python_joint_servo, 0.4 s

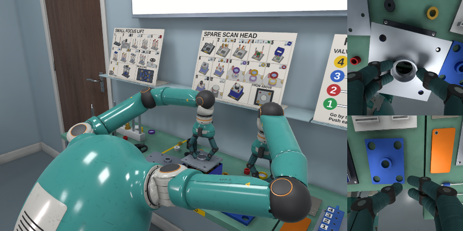R joints 121 119 -60 120 -62 106 -54, 367 -402 157, 1 0 -100, -1 -100 0, 7, tips 0 -13 146, 12 12 147, -12 12 147. L joints 147 21 -72 82 -69 98 15, 393 -149 146, 0 0 -100, 17 -99 0, 35, tips 0 26 145, 12 -26 146, -12 -26 146. Torso joints 277. Base. Camera -391 -651 651, 72 60 -34, 64 -77 0
right.servo_j([2.108, 2.082, -1.045, 2.090, -1.084, 1.843, -0.950])
right.gripper.move(0.007)
right.move_thumb(0.000, -0.013, 0.146)
right.move_index(0.012, 0.012, 0.147)
right.move_middle(-0.012, 0.012, 0.147)
left.servo_j([2.565, 0.371, -1.250, 1.425, -1.197, 1.706, 0.257])
left.gripper.move(0.035)
left.move_thumb(0.000, 0.026, 0.145)
left.move_index(0.012, -0.026, 0.146)
left.move_middle(-0.012, -0.026, 0.146)
torso.move(0.277)
base.move(0.000, 0.000, 0.000)

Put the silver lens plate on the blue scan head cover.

right.servo_j([2.108, 2.081, -1.045, 2.091, -1.084, 1.844, -0.949])
right.move_index(0.012, 0.011, 0.147)
left.servo_j([2.550, 0.374, -1.258, 1.446, -1.208, 1.691, 0.267])
left.gripper.move(0.020)
left.move_thumb(0.000, 0.002, 0.135)
left.move_index(0.012, -0.007, 0.140)
left.move_middle(-0.012, -0.007, 0.140)
